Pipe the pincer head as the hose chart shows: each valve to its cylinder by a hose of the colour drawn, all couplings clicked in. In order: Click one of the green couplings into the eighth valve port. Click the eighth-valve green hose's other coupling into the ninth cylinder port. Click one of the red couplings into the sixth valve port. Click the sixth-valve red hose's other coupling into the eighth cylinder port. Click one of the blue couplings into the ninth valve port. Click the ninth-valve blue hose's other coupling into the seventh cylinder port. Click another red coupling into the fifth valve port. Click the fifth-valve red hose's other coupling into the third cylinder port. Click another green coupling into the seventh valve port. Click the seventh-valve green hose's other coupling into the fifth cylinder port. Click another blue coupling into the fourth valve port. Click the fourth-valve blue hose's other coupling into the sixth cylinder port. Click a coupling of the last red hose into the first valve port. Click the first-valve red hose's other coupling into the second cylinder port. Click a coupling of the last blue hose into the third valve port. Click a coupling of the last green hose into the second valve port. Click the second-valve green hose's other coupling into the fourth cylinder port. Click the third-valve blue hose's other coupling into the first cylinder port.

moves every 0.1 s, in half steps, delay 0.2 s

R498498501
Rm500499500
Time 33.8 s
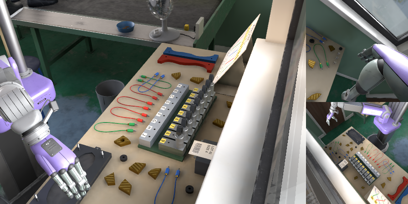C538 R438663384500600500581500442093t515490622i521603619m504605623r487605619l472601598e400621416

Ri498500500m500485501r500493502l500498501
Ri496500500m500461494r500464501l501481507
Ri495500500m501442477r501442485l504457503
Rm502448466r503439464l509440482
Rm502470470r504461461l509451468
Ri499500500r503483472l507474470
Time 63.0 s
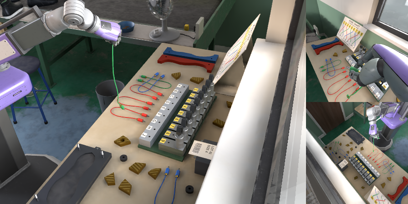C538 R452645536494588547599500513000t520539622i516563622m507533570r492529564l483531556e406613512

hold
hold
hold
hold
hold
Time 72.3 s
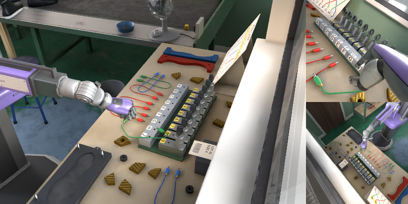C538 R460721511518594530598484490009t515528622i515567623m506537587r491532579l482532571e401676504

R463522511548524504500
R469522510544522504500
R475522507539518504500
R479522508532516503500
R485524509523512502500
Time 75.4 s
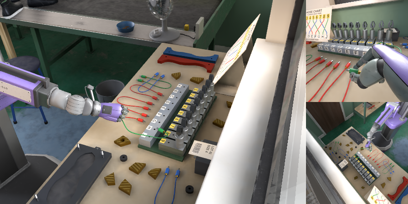C538 R456725528538570561591484461000t516535622i517559622m507532575r492529569l484530560e387691513

Rt501513496m500500498r500500496l500501499
Rm500501498l500501499
Rm500501498r500500497
R498502501
R501504502
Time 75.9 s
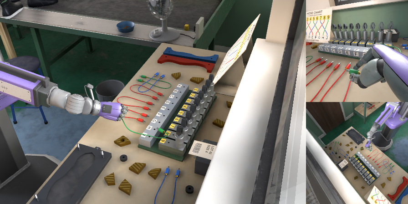C538 R456725528538570561591484461000t515534623i516557621m507532571r492529565l483531557e387691513

R510468498504498500500
R519418489512496501500
R530384479514494502500t501515495i502489497
R538376473516492501500t501517494i502486496
R545376468516492501500t502520492i503484494
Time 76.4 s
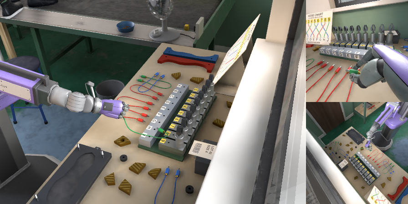C538 R458715527536567565592487462000t515534623i516557621m507533570r492529564l483531556e392682509

R549374464516492501500t502522491i503482493
R556376460516494501500t503524490i504480492
R564380457518494500500t503526489i504477491
R571382453518494500500
R576386451518494500500
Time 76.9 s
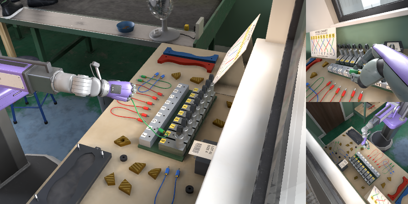C538 R473682518530558576594494467000t515535622i516557621m507533570r492529564l483531556e408659496

R579388452516492501500
R578390454516492501500
R565392460
R548392471506500499500
R519400489t506524490i503479492
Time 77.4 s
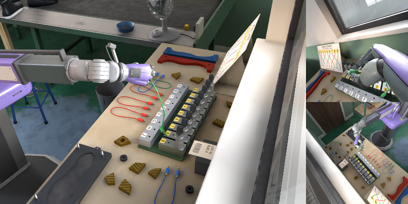C538 R491656508524548584596500473000t512535622i518557621m507533570r492529564l483531556e430638480

R491414504i503478491
R461438516t506526489
R439458526
R425478533
R420490536t506525490i503480492
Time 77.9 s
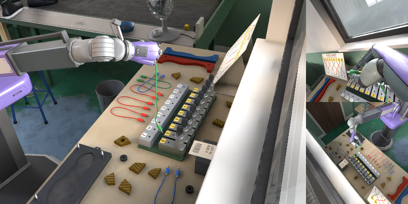C538 R491636507524547585596500472000t511535623i517556621m507533570r492529564l483531556e428622481

R417500535t507525489i504479492
R419506534t506526488i503478491
R417516535t507526489
R418522537i503479491
R421532535
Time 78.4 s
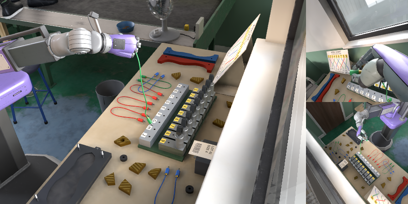C538 R471635516525547585596500472000t510535622i518556621m507533570r492529564l483531556e408624491

R423540534
R433548527
R446552521
R466538512t509526488
hold
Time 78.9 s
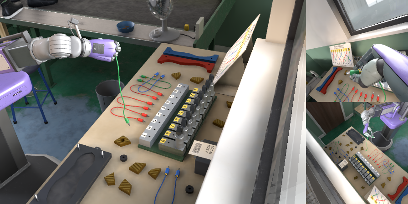C538 R452647525525547585596500472000t509535622i517556621m507533570r492529564l483531556e390634498

Rt509524489i503480492
Rt508518493i502487495
Rt508514495i501490497
hold
Rt505513495
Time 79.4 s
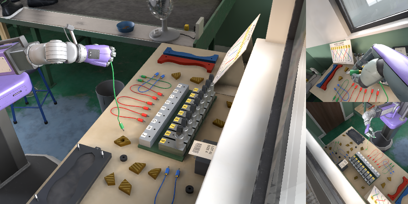C538 R450649525525547585596500472000t511535622i518557621m507533570r492529564l483531556e389636499

hold
hold
Rt501515495
hold
hold
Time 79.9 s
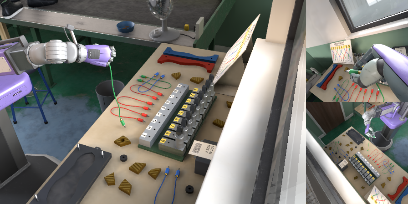C538 R450649525524547585596500472000t514534623i517557621m507533570r492529564l483531556e389636499

hold
R495536494
R488576484
R478598464
R469598444497500499500t504517494i502487496
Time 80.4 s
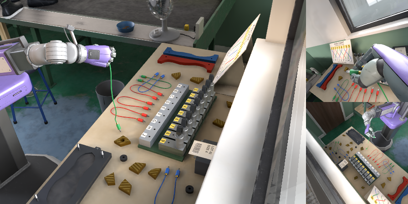C538 R450656524524547585596500472000t512534623i517557621m507533570r492529564l483531556e388642498

R463592427486496498500t503519493i502485495
R461580417471492496500t504522492i503483494
R467568416459488493500t504524490i503481493
R472560422451484490500t505526489i502480492
R483554431446482488500t507523490i502480491
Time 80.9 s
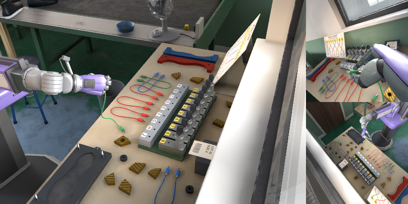C538 R442677509523556580597494476000t511535622i520556621m507533570r492529564l483531556e382657485

R492548440444482489500t508519493i503486493l501500501
R499542447447484490500t507517494i502488494m500500501r500501499l501500502
R501526469466490494500t507512497i501495498m500500502r500501500l501500503
R499510489486496498500t507510497i501495498m500500505r500501503l501500505
Rt507513496i501492497
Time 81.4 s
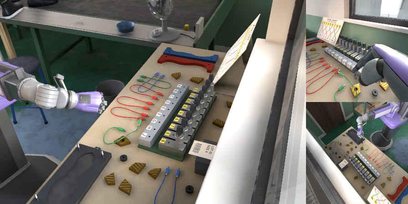C538 R440691492520583551598478496000t510544621i519548619m507533571r492529564l483531557e383659478

Rt505501501i499503501m500500507r499500504l500500506
R497498499t504500500i499504501m500501510r499501505l500500507
Rm499501511r499501506l499501508
Rt503505498i500499499m499502511r500501505
Rt501508497i500496498m500501506r500500501l500501502
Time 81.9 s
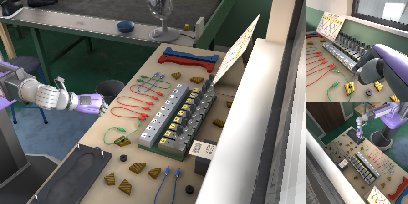C538 R440692491520585549598478498000t513541623i518552620m507534575r492530572l483531564e383659479

R504500503501500502500t501507498m500500502r500500498l501500500
R520504510507500506500t501501499i500502501m500500502r500500499l501500501
R539516517511500508500t500491500i499511503m500501506r500500502l500501502
R556538525514498511500t500487500i498515503m500501506r500501503
R563558530514498511500m500501505l500501502
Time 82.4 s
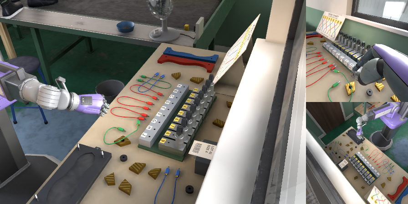C538 R443693493518584551598481497000t515540622i518553620m506535580r492531575l482532567e387660479

R569574534515500513500m500501502l500500502
R570582536512500512500
R566586537512500512500t501499500
R559584536511500510500
R550578532511502508500
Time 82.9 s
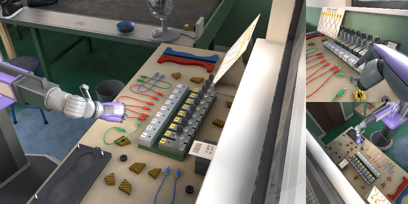C538 R459710501508579561600492497009t514528622i516567623m506536586r492532578l482532570e407676481

R539568526508502507500
R526556523507500506500
R516544519504500505500
R507524510
hold
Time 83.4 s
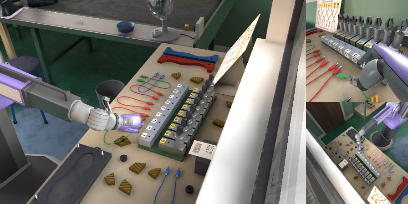C538 R470727509503573568600500497009t515528622i516567623m506536586r492532578l482532570e418690484

hold
R494512529500502491500
R492526554499502485500
R492532559500502487500
R497530541t500503500i500497500
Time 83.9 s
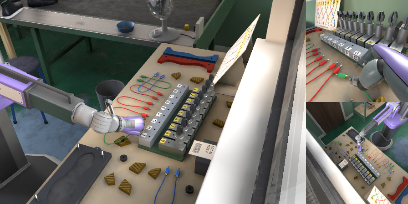C538 R470731513505573568600497496009t515528622i515567623m506536586r492532578l482532570e416695489

R499526525t500504499i500496499
R500522513t501510497i501490498m500499498r500499497l501500498
R499520507t500501500i500501500m500500501r500499500l500500501
R499520503t500504499i500497500m500499499r500499498l501500500
Rt499506498i501492498m500498496r500499496l501499497
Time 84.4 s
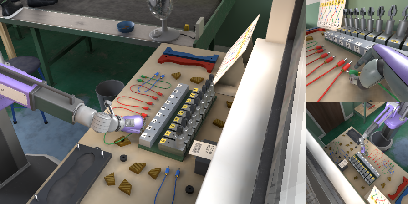C538 R470739521509573568600493495000t516534621i516561622m506536586r492531577l482532569e415701495

R496508502t498511496i502485496l502499496
R491490500497500499500m500498496r500499496l502499496
R484472499494500496500m500498496r500499496l502500496
R483454497484498490500t498508497i501490497m501499496r500499496l501499496
R489448494473494484500t499503499i501495499m501499496r500499496l501499496
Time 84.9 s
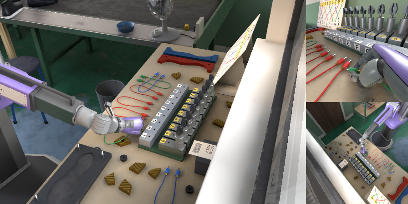C538 R469739521509573567600492495000t518537620i516561622m506534582r492530574l483531565e414700495

R497448493460492481500t499501500i500497500m500499496r500499496l500500497
R500450491456490481500m500499496r500499496
R501466493470494488500t500504499i501496499r500500496
R499486494487498495500t501507499i501494499m500500497l501501499
R499496498m500501498r500500497
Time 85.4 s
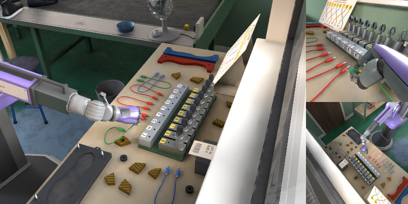C538 R468727519517587545597478505000t516535621i516561622m507532575r492529568l483530560e410687500

hold
Rt501507498i501493498r499500498
Rr499501498l500500501
R502484495484496494500
R507468488463490487500
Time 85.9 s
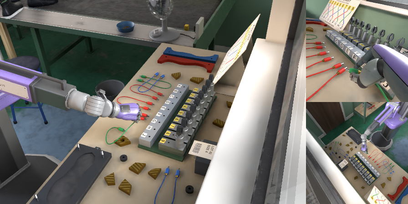C538 R469727519518589543597478506000t516536622i516561622m507533573r492529566l483531558e410686501

R512460483447486481500
R516462483442486481500
R520468482443488483500t501509497i501493499
R524470480444486484500t501508497i501494499m500500499r500500498l501500500
R524476480445486486500t501509496i501492498
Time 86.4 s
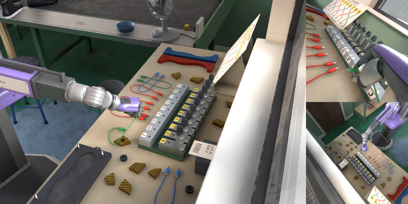C538 R472720514527596511593471524000t516536622i516561622m507533573r492530566l483531558e410677507

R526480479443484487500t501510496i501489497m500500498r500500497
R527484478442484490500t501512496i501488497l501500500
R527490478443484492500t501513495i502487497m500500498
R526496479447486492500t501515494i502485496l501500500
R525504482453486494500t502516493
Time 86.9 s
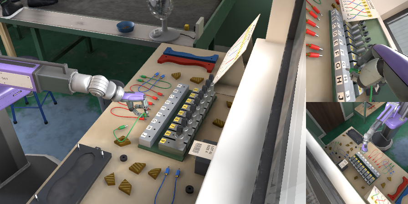C538 R481715507539586466584482551000t517537621i516560622m507533571r492529565l483531557e414674513

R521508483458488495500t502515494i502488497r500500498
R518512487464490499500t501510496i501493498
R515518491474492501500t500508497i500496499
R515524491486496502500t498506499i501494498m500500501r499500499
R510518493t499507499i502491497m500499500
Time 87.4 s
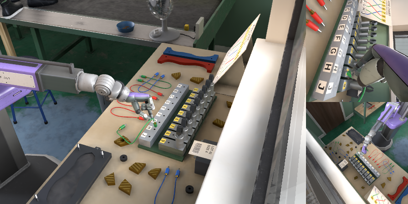C538 R486716503545570444578498562000t518543619i517554621m507533570r492529564l483531557e419678516

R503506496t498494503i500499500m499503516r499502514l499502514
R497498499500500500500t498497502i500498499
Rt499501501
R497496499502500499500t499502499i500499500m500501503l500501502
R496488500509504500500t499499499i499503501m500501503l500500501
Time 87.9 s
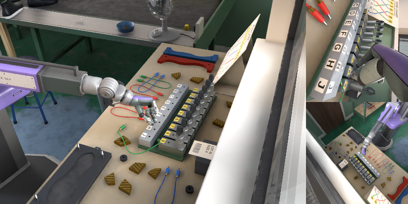C538 R488720502545568442578502563000t516540622i517553620m506535584r491531578l482532570e421680516

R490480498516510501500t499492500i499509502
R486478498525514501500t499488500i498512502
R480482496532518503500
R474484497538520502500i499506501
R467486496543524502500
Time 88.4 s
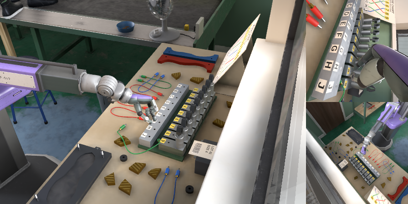C538 R486717502541575448582495557003t515532622i516563622m506536587r491531578l482532570e419676514

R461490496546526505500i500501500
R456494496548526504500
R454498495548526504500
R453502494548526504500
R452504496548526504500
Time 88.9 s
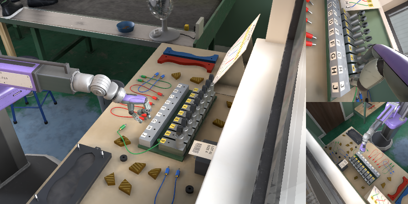C538 R477715502530592474592479533008t515528622i515567623m506536587r491531578l481532570e412673508

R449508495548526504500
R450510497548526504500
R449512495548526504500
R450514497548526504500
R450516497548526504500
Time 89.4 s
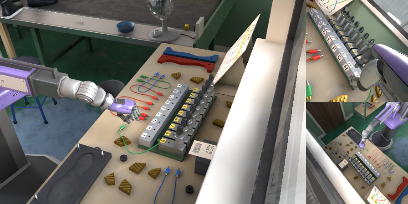C538 R465718502525597508597475501008t515528622i515567623m506536587r491531578l481532570e401676502

R453518498549526506500
R453520498548526504500
R458522500546526505500
R462522500544524504500
R470522501537520503500
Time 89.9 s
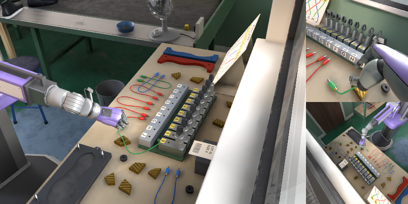C538 R453722503528587542594485470008t515528622i515567623m506536587r491531578l481532570e389683498

R477520502532516503500
R483522506526514503500
R489522505519510502500
R493516503509506500500
R496506500504502500500
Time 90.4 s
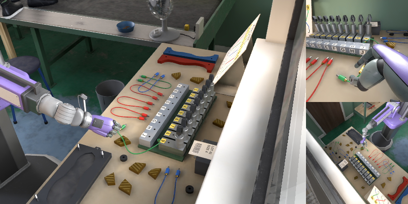C538 R448728505534573560588499453008t515528622i515567623m506536587r491531578l481532570e383690497

hold
hold
hold
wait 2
R500500500
hold
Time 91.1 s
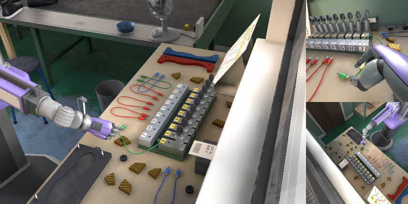C538 R447729505534571562587500451008t515528622i515567623m506536587r491531578l481532570e382691497

hold
hold
R507514528495516494500
R514528553492530488500
R516532557493526490500
R516530539t500502500
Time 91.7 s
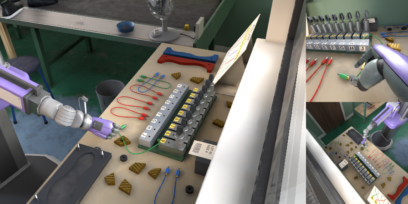C538 R449732510542571556582496443008t515528622i515567623m506536587r491531578l481532570e381694505

R515526522t500503500i500497500
R508524512t500503500
R503522505
R498520501t500505499i500497500m500500498r500500498l501500499
R498516501t498504499i500497499m500498496r500499496l501500497
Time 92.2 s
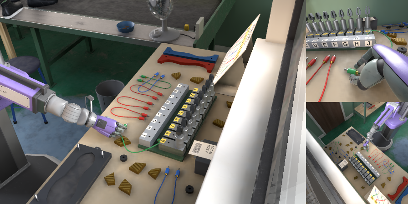C538 R452739515547571553579493439003t517532621i515564622m506536587r491531578l481532570e383700511

Rt496503500m500498496l502499496
Rt494497501i499500500m500500502r500500501l500500502
Rt495499500m500501502r500501502l500500503
Rt496500500i500498500m500500499r500500498l500501500
Ri500498500m500499496r500499496l501500497
